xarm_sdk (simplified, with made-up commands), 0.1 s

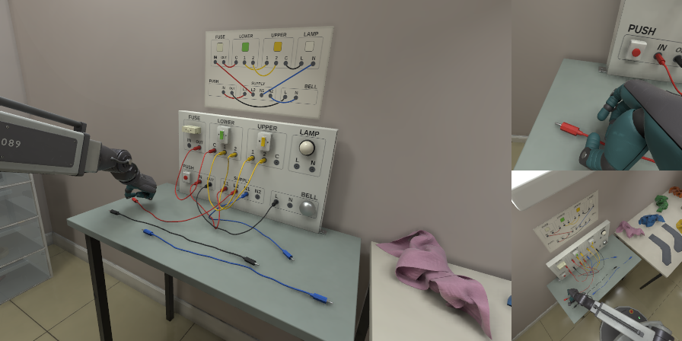R 530 396 814, -7 47 -88, 100 3 -7, 7, tips 18 29 104, 18 66 105, 6 36 87, -9 31 78, -19 32 70. Base. Camera 239 -446 1191, 70 65 -29, 70 -71 8
arm.set_servo_cartesian([529.5, 395.7, 814.2, -175.5, -27.9, 89.5])
arm.set_gripper_position(64)
arm.move_thumb(17.9, 29.2, 103.9)
arm.move_index(17.8, 66.0, 104.7)
arm.move_middle(6.4, 36.4, 86.6)
arm.move_ring(-9.0, 31.1, 78.1)
arm.move_little(-18.5, 32.2, 70.2)
base.move(0.0, 0.0, 0.0)

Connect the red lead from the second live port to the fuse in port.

arm.set_servo_cartesian([527.8, 399.5, 805.6, -174.7, -27.6, 90.3])
arm.set_gripper_position(62)
arm.move_thumb(17.4, 29.3, 104.0)
arm.move_index(17.7, 65.5, 104.8)
arm.move_middle(6.3, 36.2, 86.5)
arm.move_ring(-8.7, 30.7, 77.3)
arm.move_little(-18.0, 32.4, 70.6)
